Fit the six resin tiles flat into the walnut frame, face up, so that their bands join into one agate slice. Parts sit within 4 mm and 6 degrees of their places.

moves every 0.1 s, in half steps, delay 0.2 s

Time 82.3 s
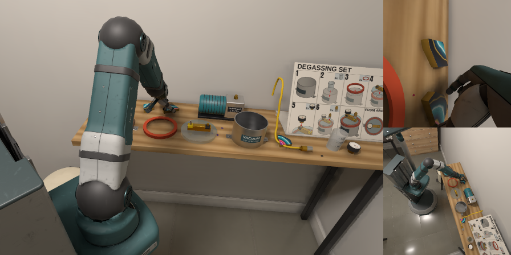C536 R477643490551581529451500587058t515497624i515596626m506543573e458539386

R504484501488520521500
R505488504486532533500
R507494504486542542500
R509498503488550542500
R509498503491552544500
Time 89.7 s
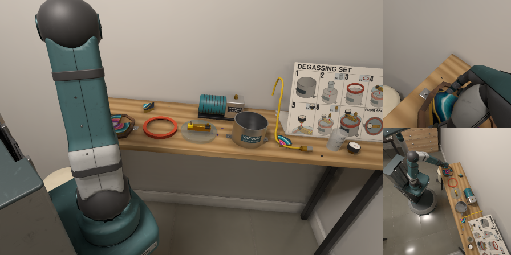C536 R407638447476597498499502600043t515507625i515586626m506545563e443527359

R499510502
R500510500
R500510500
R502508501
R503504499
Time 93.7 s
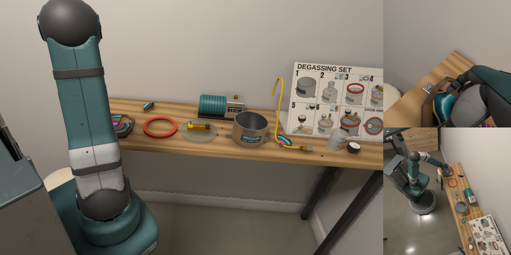C536 R407643447477597498498501600054t515500625i515594626m506544574e443527362

R523472514504506501500
R547474524506514502500
R574478536511520504500
R597480544520526505500
R611482540526528505500
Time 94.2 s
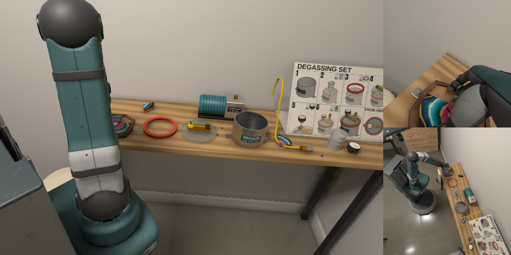C536 R414636451476597503505498600054t515500625i515594626m506543574e446526358

R619482534532530505500
R623482525539530503500
R623482517542528502500
R624482509540530499500
R625482500537530498500
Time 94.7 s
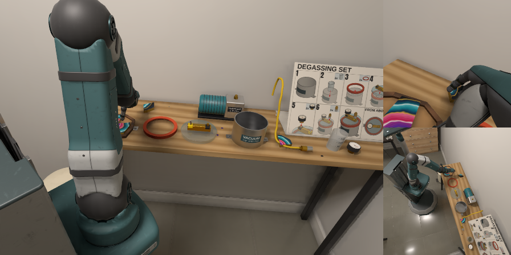C536 R447630461477588541534468588054t515500625i515594626m506543574e451526358

R627482493533530496500
R629482487527530496500
R629482481518530498500
R629478474511530498500
R629476470506530500500
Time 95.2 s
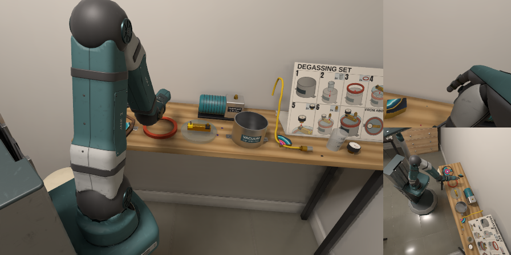C536 R476625461491575566552447567054t515500625i515594626m506543574e458527361

R629478468504530501500
R629480464501530503500
R628480459499530502500
R628478459499530502500
R628478459499528504500
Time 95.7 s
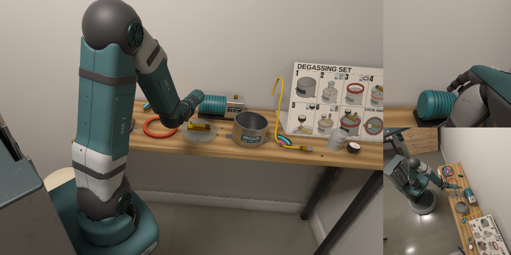C536 R510619453509572569569446548054t515500625i515594626m506543574e463527357

R628480459496528505500
R629480457494526506500
R630482460490526511500
R631486462489524515500
R632492467485524518500
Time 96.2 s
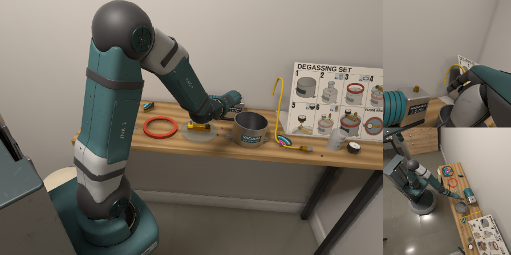C536 R544614444521575562582451531054t515500625i515594626m506543574e468527355

R635498470485522520500
R635506476487520519500
R633516482488518517500
R625540488490514516500
R615562493494512511500
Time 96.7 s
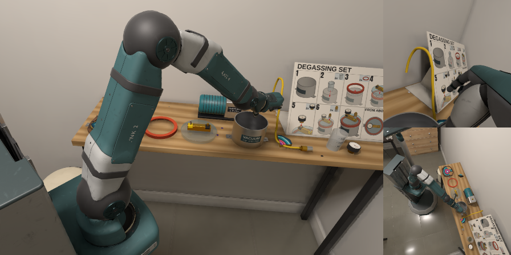C536 R578613437517586549594470518054t515500625i515594626m506543574e484534360

R598574498496510507500
R578578501
R552562501500504500500
R534540499
R518518498
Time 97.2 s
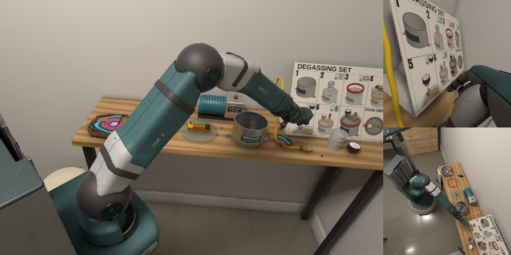C536 R604631437514589543597479512054t515500625i515594626m506543574e504549369

R507508498
R503500499500500500500
hold
hold
R502512501
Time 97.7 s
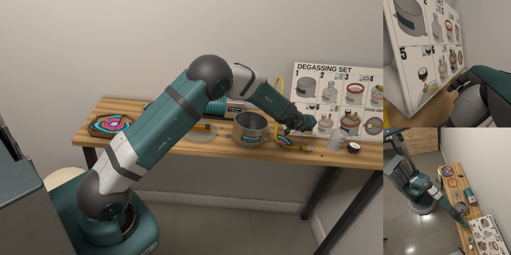C536 R607634437514589543597479511054t515500625i515594626m506543574e506552369

R506522500
R510528501
R510526501502502501500
R506518500
R504510499
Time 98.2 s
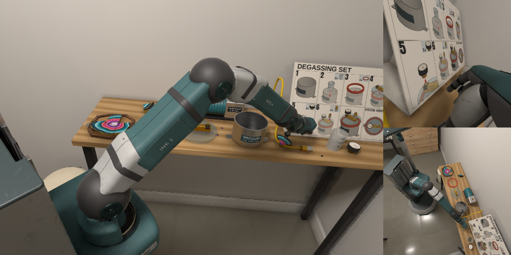C536 R609639437514589543597479510054t515500625i515594626m506543574e508555370

R502508501
R504508501t499500500
R510508501
R519508500t498500500
R530508500499502497500
